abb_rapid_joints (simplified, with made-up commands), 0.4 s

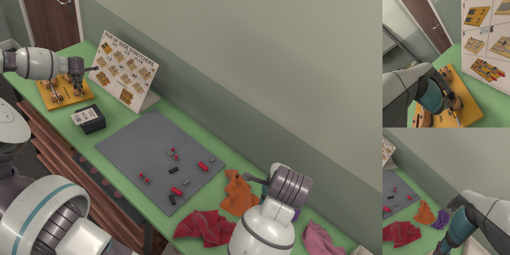R joints 30 67 47 108 75 -111 0, 465 -672 458, 0 0 -100, 100 0 0, 119, tips 21 -14 152, 30 130 154, 6 130 155. L joints 108 51 -105 86 -132 78 -76, 832 439 81, 3 4 -100, -54 -84 -5, 10, tips 20 -41 153, 33 -71 154, 8 -71 154. Torso joints 484. Base. Camera -152 -605 1303, 64 23 -74, 46 -88 13
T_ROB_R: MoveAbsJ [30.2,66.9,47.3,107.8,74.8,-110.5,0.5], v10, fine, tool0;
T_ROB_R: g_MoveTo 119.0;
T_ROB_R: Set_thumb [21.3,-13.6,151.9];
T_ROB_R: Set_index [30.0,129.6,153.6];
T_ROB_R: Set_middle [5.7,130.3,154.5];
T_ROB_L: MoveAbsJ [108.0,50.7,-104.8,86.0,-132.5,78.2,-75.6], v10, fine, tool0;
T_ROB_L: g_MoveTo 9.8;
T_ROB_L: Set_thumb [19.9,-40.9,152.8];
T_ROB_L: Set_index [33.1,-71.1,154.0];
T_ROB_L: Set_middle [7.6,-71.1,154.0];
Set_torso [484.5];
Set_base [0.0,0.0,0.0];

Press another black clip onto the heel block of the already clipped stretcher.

T_ROB_R: MoveAbsJ [30.4,67.4,46.6,107.7,74.9,-110.1,0.8], v10, fine, tool0;
T_ROB_L: MoveAbsJ [106.6,49.9,-105.0,84.4,-133.0,76.9,-75.2], v30, fine, tool0;
T_ROB_L: g_MoveTo 0.0;
T_ROB_L: Set_thumb [23.7,-74.7,138.9];
T_ROB_L: Set_index [30.5,-54.8,147.3];
T_ROB_L: Set_middle [7.6,-55.7,146.0];
Set_base [-0.1,0.0,0.0];
